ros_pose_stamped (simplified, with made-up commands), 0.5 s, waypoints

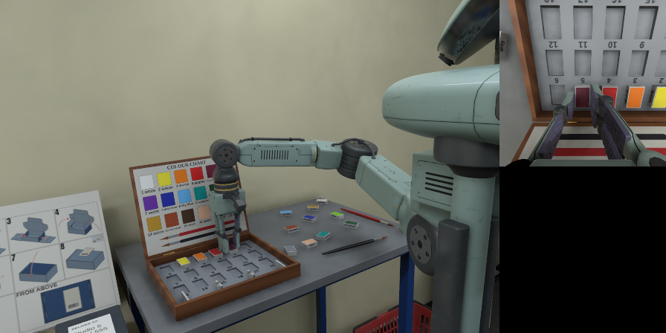R 656 271 35, 0 0 -100, -11 99 0, 24. Base. Camera -176 548 422, 90 -38 -20, -40 -92 -6
pose: {position: {x: 0.6558, y: 0.2714, z: 0.0350}, orientation: {x: -0.056, y: 0.998, z: 0.002, w: 0.001}}
gripper: {position: 0.0243}
base: {forward: 0.0000, left: 0.0000, turn_left: 0.000}

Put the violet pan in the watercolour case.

pose: {position: {x: 0.6559, y: 0.2714, z: 0.0473}, orientation: {x: -0.056, y: 0.998, z: 0.001, w: -0.002}}
gripper: {position: 0.0300}
base: {forward: 0.0001, left: 0.0000, turn_left: 0.000}
